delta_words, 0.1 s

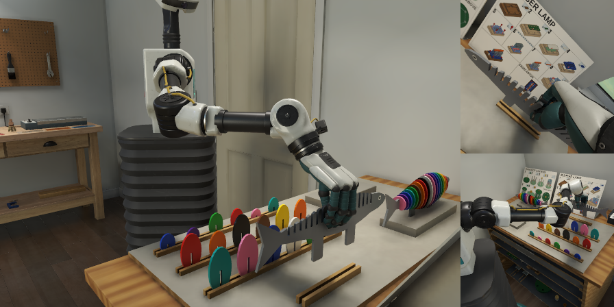R 209 286 671, 0 100 0, 74 0 -67, 0, tips 15 37 125, 20 52 126, 4 51 124, -12 48 122, -27 49 109. Base. Camera 439, 0 22 98, 100 1 0

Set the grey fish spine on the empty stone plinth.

R right 18 up 22 away 53 tipaway 0t503524490i500489495m500498499r500498499l500500500 B500500500
